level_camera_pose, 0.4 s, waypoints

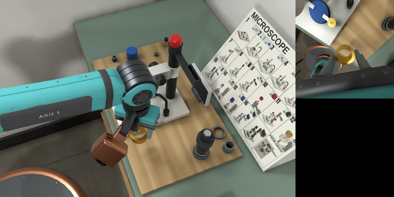R -32 743 406, 0 100 0, 95 0 -32, 56. Camera 864, -1 82 57, 100 1 0
R492686352500600500595500468056

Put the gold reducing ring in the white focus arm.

R492660358500600500591500459047
